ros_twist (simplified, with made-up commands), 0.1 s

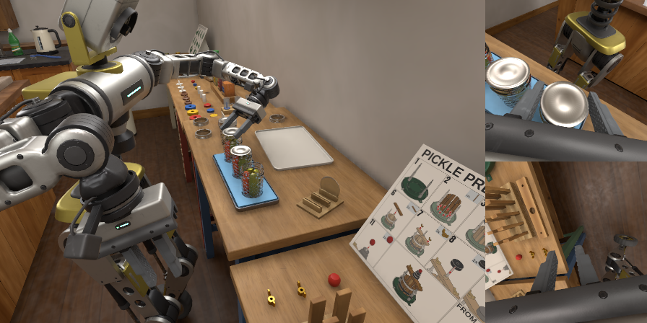R 316 -421 1062, 29 0 -96, -91 -31 -28, 28. L 307 223 986, -59 -61 -53, -72 69 0, 65. Base. Camera 478 -705 1413, -12 86 -50, 99 12 -3

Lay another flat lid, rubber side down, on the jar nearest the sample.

right_twist: {linear: {x: 0.000, y: 0.000, z: 0.000}, angular: {x: 0.00, y: 0.00, z: 0.00}}
right_gripper: {position: 0.028}
left_twist: {linear: {x: 0.000, y: 0.000, z: -0.051}, angular: {x: 0.00, y: 0.00, z: 0.00}}
left_gripper: {position: 0.063}
cmd_vel: {linear: {x: 0.000, y: 0.000}, angular: {z: 0.00}}
